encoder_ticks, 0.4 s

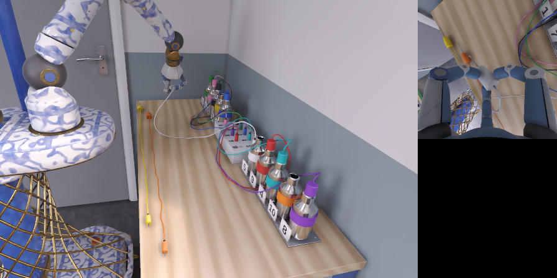R joints -26 31 2 103 35 39 61, 469 319 176, 0 42 -91, 50 -79 -36, 26, tips 0 -21 132, 18 9 131, -19 9 132. Torso joints 557. Base. Camera 319 -874 559, 25 85 -47, 97 -25 6
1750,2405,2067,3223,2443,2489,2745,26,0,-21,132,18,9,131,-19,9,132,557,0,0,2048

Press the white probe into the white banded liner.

1801,2339,2001,3205,2295,2553,2627,11,0,-16,129,10,6,127,-9,5,127,557,0,0,2048
